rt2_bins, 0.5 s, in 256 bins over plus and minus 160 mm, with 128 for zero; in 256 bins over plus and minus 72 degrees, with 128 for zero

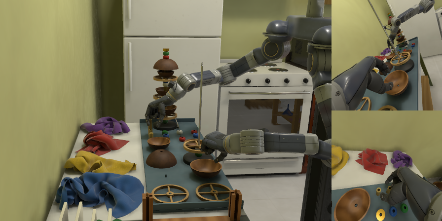R 630 -180 90, 22 36 -91, 86 -51 0, 17, tips 15 24 124, 15 69 125, 7 43 75, -10 40 66, -22 40 59. L 454 218 104, 11 -50 -86, -48 73 -48, 27, tips 15 -25 125, 23 -67 126, 6 -66 125, -10 -40 66, -21 -40 60. Base. Camera 747 1347 601, -11 -95 -28, -99 11 1

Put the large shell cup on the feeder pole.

0 128 128 128 128 128 128 210 128 128 128 128 128 128 128 128 128 128 128 128 128 128 128 107 154 113 125 110 136 203 128 128 128 128 128 128 128 131 128 128 128 128 129 129 128 128 128 128
